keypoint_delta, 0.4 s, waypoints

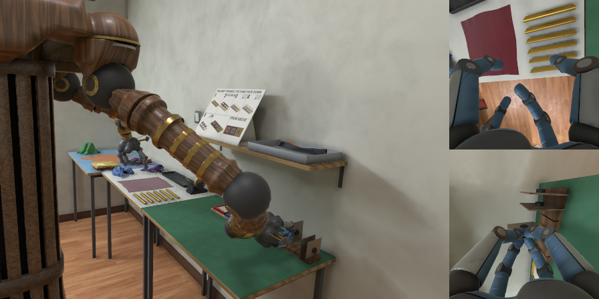R 289 527 1150, 80 27 53, -54 71 46, 3, tips 0 -11 178, 11 0 178, -1 12 178, -12 1 178. L -517 431 1757, 12 94 32, 94 0 -34, 123, tips 0 83 179, 70 0 179, 0 -60 179, 13 0 156. Base. Camera 627, 1 17 98, 100 -5 0

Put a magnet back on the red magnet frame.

R414471625490530503496529485t500512493i485502491m503484490r516495490 L500501501504499498496500501t500500500i500500500m500500500r500500500 B500500500
